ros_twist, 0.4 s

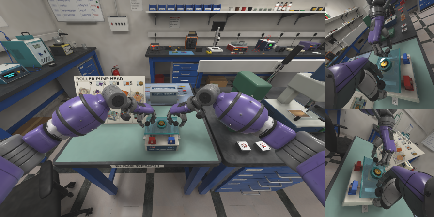R 497 -69 125, -1 -1 -100, 46 89 -2, 32, tips 15 24 125, 24 72 126, 7 71 125, -10 40 65. L 497 78 128, 0 1 -100, -58 82 1, 33, tips 15 -22 124, 24 -71 126, 6 -71 125, -10 -40 65. Base. Head 0 41. Camera 134 0 545, 75 0 -66, 0 -100 0

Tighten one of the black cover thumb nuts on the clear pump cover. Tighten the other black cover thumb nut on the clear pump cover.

right_twist: {linear: {x: 0.001, y: 0.000, z: 0.001}, angular: {x: 0.03, y: 0.00, z: 2.04}}
right_gripper: {position: 0.022}
right_thumb: {thumb_x: 0.001, thumb_y: 0.016, thumb_z: 0.000}
right_index: {index_x: -0.001, index_y: -0.013, index_z: 0.001}
right_middle: {middle_x: 0.000, middle_y: -0.013, middle_z: 0.000}
right_ring: {ring_x: 0.000, ring_y: 0.000, ring_z: 0.000}
left_twist: {linear: {x: 0.002, y: 0.001, z: 0.000}, angular: {x: -0.02, y: 0.00, z: 2.05}}
left_gripper: {position: 0.023}
left_thumb: {thumb_x: 0.000, thumb_y: -0.013, thumb_z: 0.000}
left_index: {index_x: 0.000, index_y: 0.013, index_z: 0.000}
left_middle: {middle_x: 0.000, middle_y: 0.008, middle_z: 0.000}
left_ring: {ring_x: 0.000, ring_y: 0.000, ring_z: 0.000}
cmd_vel: {linear: {x: 0.000, y: 0.000}, angular: {z: 0.000}}
head: {pan: 0.00, tilt: 0.00}
